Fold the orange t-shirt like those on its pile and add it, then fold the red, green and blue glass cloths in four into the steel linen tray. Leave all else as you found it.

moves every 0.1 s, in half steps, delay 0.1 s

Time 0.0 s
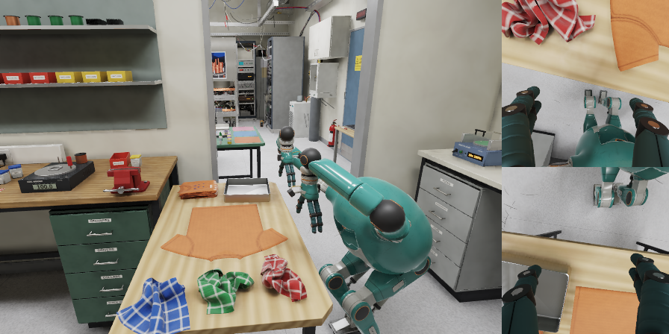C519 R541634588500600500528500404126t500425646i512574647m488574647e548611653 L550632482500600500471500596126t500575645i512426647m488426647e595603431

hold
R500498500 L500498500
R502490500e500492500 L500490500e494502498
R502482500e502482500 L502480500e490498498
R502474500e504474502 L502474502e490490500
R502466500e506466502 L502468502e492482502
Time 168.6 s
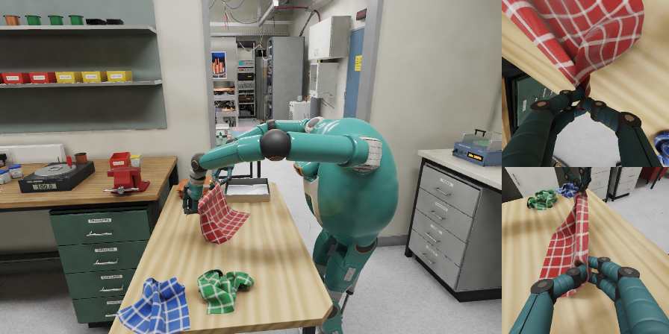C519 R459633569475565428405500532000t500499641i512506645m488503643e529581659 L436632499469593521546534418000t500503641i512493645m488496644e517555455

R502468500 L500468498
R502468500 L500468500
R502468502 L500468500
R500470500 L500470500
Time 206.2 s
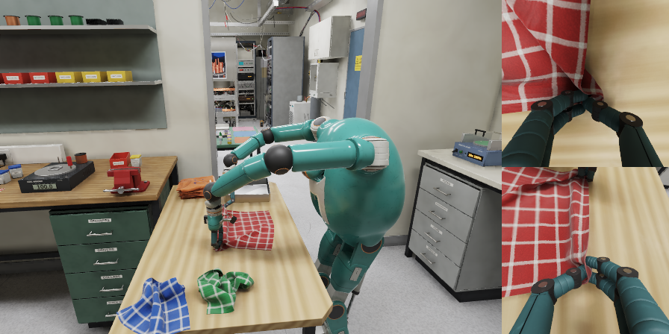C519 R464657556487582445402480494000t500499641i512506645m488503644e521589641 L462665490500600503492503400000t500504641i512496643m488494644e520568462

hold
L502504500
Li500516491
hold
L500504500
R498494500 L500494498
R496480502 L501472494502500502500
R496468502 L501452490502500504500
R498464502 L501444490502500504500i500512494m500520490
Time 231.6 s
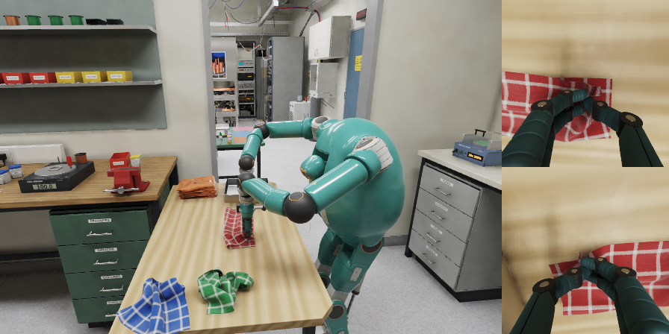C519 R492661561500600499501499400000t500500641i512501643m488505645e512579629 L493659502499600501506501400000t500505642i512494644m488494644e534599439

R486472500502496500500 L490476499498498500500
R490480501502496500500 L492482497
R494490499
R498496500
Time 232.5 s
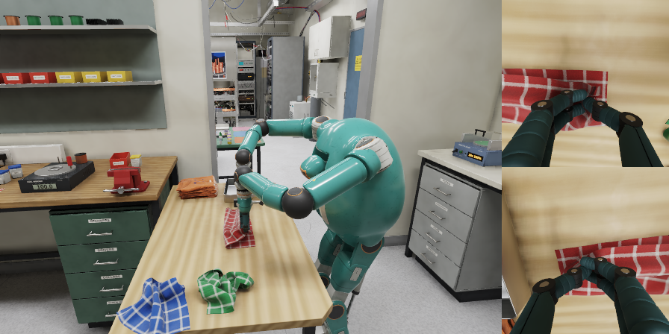C519 R489655561500600500505500400000t500500641i512501643m488505645e512575629 L491654501500600500508500400000t500505642i512494644m488494644e532596440

R468466500500498500500 L474470495
R464462500 L470468495
R464466500500498500500 L470470495
R464468500500496500500 L470472497
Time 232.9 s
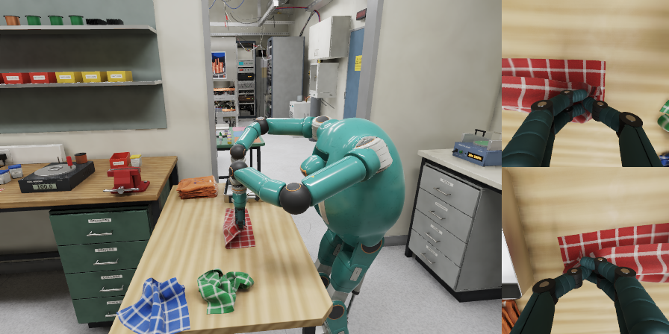C519 R482648561500600500506500400000t500500641i512501643m488505645e511573628 L485647500500600500508500400000t500505642i512494644m488494644e531593441

R464470500 L470474497
R464474500500498500500 L470478495
R464476500500498500500 L470480495
R464476500500496500500 L468480494
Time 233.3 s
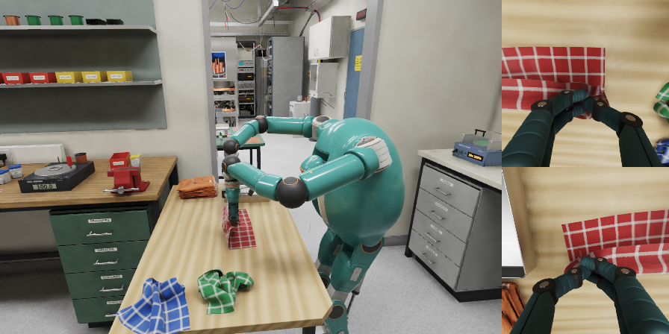C519 R474642561500600500508500400000t500501641i512501643m488505645e510570625 L479642500500600500508500400000t500505642i512494644m488494644e528589444

R464476500m500479488e494484481 L468482494
R464480500502498500500 L468484494
R464480500502498500500 L468486494
R464482498500496500500t500516489m500488494 L468488496
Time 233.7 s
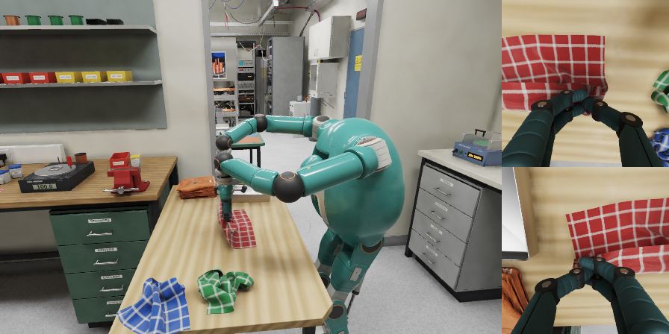C519 R466637561500600501510501401000t500504639i512500643m488495640e509568621 L472638498500600500508500400000t500505642i512494644m488494644e526586447

R468486498i500484492 L472490497
Ri500484491 L486496498
Rt500517488
R500500500i500483491m500489493 L500500500
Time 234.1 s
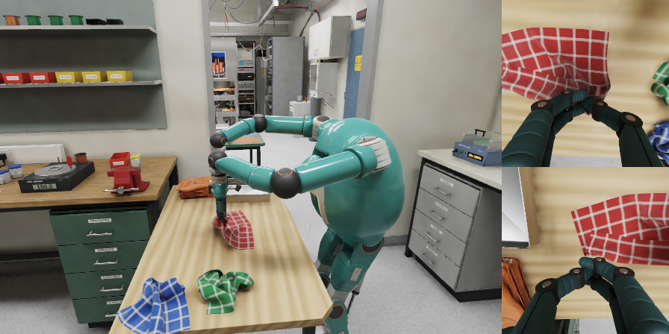C519 R461635560500600500512500401000t500504639i512499643m488494641e508567618 L468637498500600500508500400000t500505642i512494644m488494644e525584450

hold
Rt500516490i500485492m500490495
Rt500511493i500489495m500494497
R506504499500502500500t500508494i500492496m500497498 L496508498
R514510500500504500500t500500499i500498499m500502501 L487520494500500502500
R522518500498508500500t500484504i500512503m500516505 L479536494500500504500
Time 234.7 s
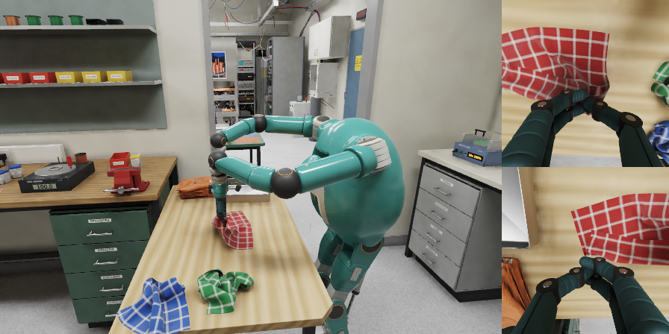C519 R461635560500600500511500401000t500504640i512500644m488495642e508567618 L468637498500600500508500400000t500505642i512494644m488494644e525584450

R528522501498510500500t500483505i500512504m500516506 L473546493499500506500
R534526500498512500500t500481504i500515503m500520506 L469550490499500506500
R538528500498514500500t500483505i500510503m500518506 L467550488499500506500
R538530500498514500500t500480504i500509500m500523506 L471546491499500506500
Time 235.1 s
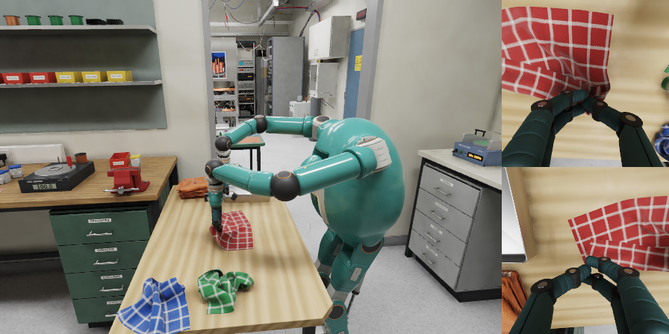C519 R468640560500600499504499400000t500499640i512510647m488497642e509569622 L462646496496600500508500400000t500505642i512494644m488494644e524588453

R538530500498514500500t500491502i500503500m500512502 L477538491
R538528498498514500500t500492501i500506500m500510501 L485524494t500482489i500515492m500515492
R536528498500512500500t500497501i500503500m500504500 L494510497500500502500t500497497i500501498m500501498
R530524499500510500500t500494501i500506500m500506500 L500502500t500515503i500486502m500487502
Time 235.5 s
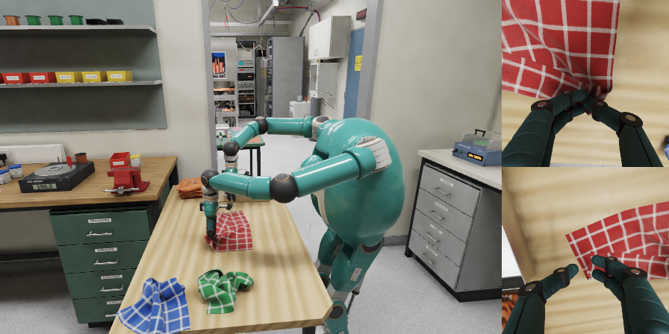C519 R476646560499600498494498400020t500481644i512518647m488518647e511572626 L456654494494600500508500400000t500505642i512494644m488494644e524591457

R524518501498508500500 Lt500520503i500482502m500482502
R516512502498506498500t500497500 Lt500519504i500483503m500483503
Rt500499500i500501499m500501499 Lt500509502i500492501m500491501
hold
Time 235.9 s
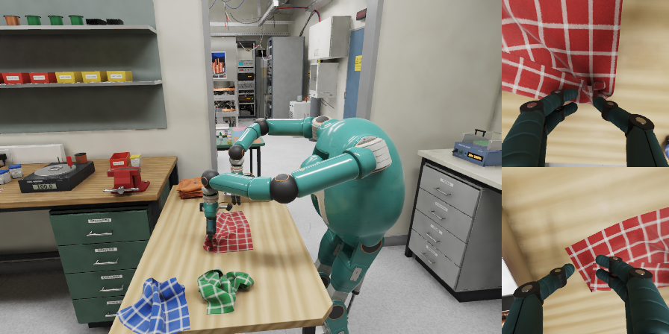C519 R481650560500600497487497401031t500475645i512523647m488523647e512574628 L456654494493600500508500400026t500523645i512479646m488479646e524591456

R500500498t500501500m500499499
hold
L502488500
L504468500
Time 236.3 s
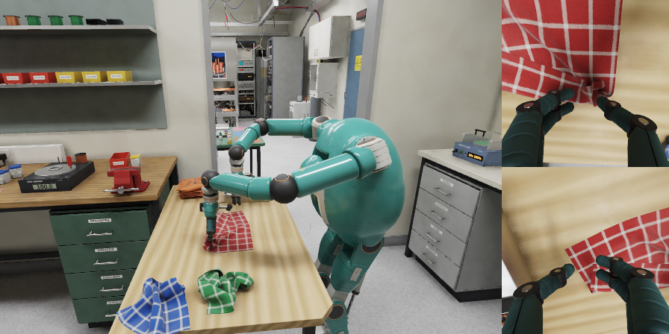C519 R481650560500600497487497401031t500476645i512523646m488523646e511574628 L456654494493600500508500400032t500525646i512476647m488476647e524591456

L508456499500500498500
L514460500
L524472501500500496500
L532482500500500496500m500501500
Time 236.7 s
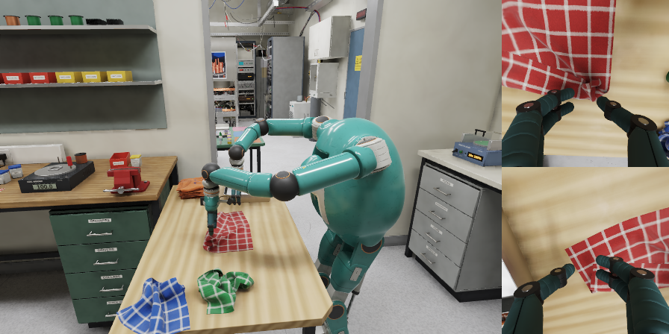C519 R481650560500600497487497401030t500476645i512523646m488523646e511574628 L458647494494600500508500400032t500525646i512476647m488476647e524588454

L550490502501502494500
L568492502501502494500
L576496503501502494500t500499500
L572498502501502494500
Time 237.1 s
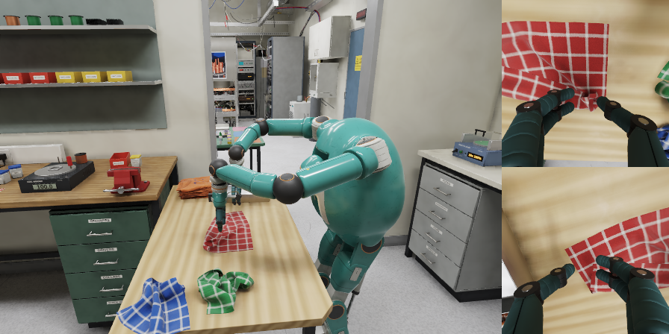C519 R481650560500600497487497401030t500476645i512523646m488523646e511574628 L469644494497600500507500400032t500525646i512476647m488476647e527588446

L566506503502502496500
L560514505
L556524504504502498500
L552530502
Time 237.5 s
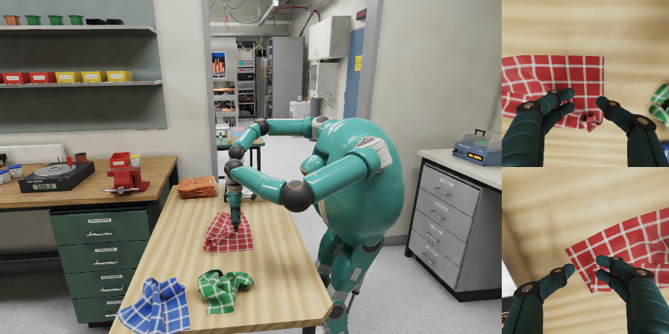C519 R481650560500600497487497401030t500476645i512523646m488523646e511574628 L483645495499600501506501400031t500524646i512476647m488476647e532590438

L538524502502502498500
L518512502
hold
hold
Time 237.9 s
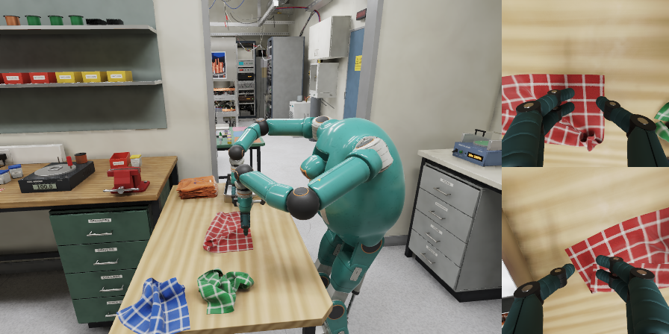C519 R481650560500600497487497401030t500476645i512523646m488523646e511574628 L491650496500600502505502400031t500524646i512476647m488476647e535593434

R500502500
R500506500500494500500 L500506498
R500512500500486500500 L500512498
R502518500500480500500e498502496 L500518498500498500500
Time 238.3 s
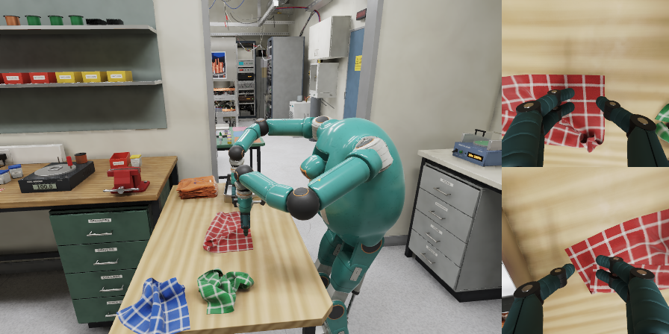C519 R481651560500600497490497401030t500476645i512523646m488523646e511574628 L491651495500600502505502400031t500524646i512476647m488476647e535594434

R502522500500478502500 L500520498
R502524498500476502500 L502522498500498500500
R504526498500474500500 L502522498500498500500
R502524500500472500500 L500522498500496500500
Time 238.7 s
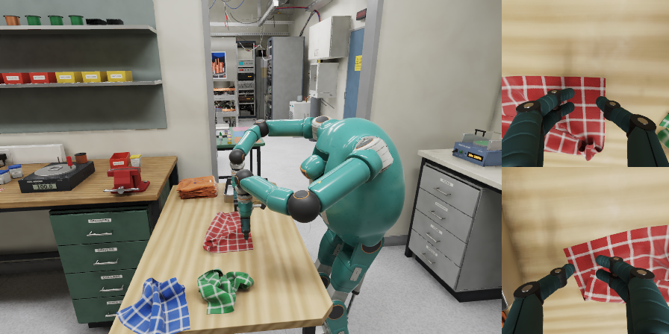C519 R482656560500600497507497400030t500476645i512523646m488523646e511576627 L492655495500600503506502400031t500524646i512476647m488476647e536596434

R502522500500474500500 L500520498
R502520498500480500500 L502518498
R502516498500484500500 L502516498
R500514500 L500514498500498500500
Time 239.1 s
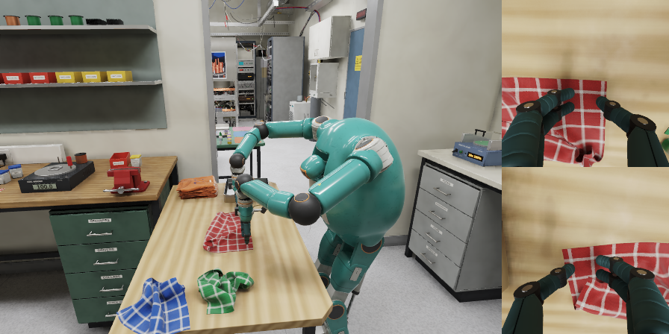C519 R482660560501600497523497403030t500476645i512523646m488523646e511579626 L492659495500600503508503400031t500524646i512476647m488476647e537598434

R500514502 L500514500
R500518500 L500516500
R500518500 L500516500
R500518500 L500516500
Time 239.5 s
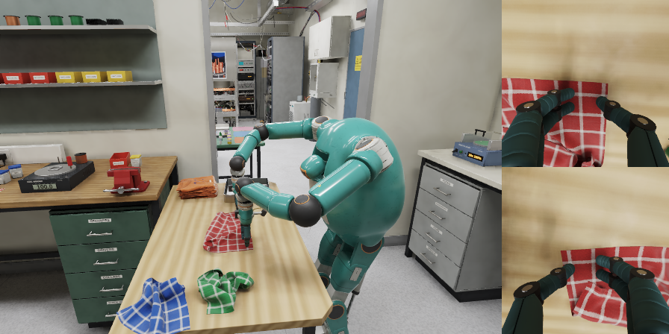C519 R482664560501600497527497404030t500476645i512523646m488523646e511580626 L492663495500600503508503400031t500524646i512476647m488476647e537599435

R500514500 L500514502
R500510500
hold
hold
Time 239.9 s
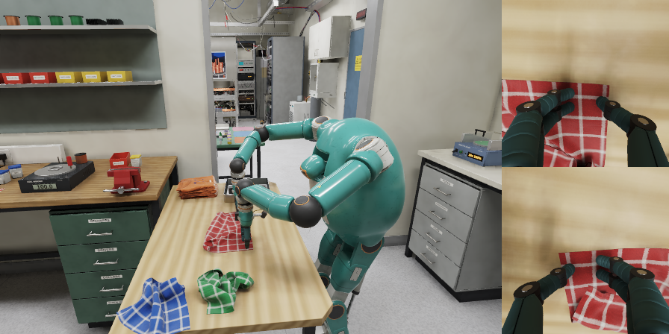C519 R482666560501600497527497404030t500476645i512523646m488523646e511582625 L492664495500600502508502400031t500524646i512476647m488477647e538600435

Rt500500501
L500504500
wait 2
Rt500506498i500495499m500495499 Lt500493498i500505499m500505499
R500504498t500514495i500489497m500490497 L500504502t500486495i500511497m500511497
R500504496t500522491i500483494m500483494 L500504504t500477491i500518494m500518494
R500500496t500525488i500480492m500480492 Lt500474488i500521492m500521492
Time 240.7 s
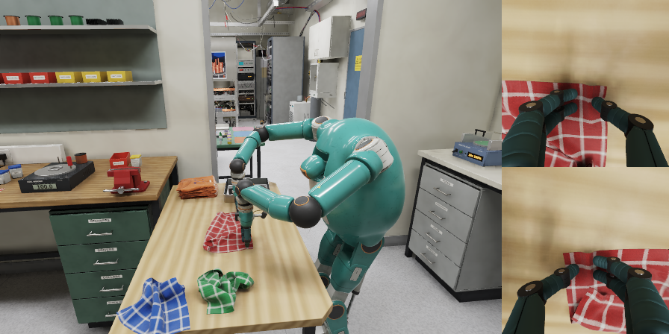C519 R483666559501600497527497404014t500486642i512517645m488516644e511582625 L492665495500600502508502400014t500515642i512483645m488484645e537601435

R500498498t500517492i500485494m500485494 L498500502t500482492i500516494
Rt500505499i500493499m500493499 L500500504t500491497i500510497m500509497
R500502496t500486509i500510506m500510506 Lt500494499i500508499m500507499
R500502496t500488508i500507505m500507505 L500500502t500492497i500510497m500510497
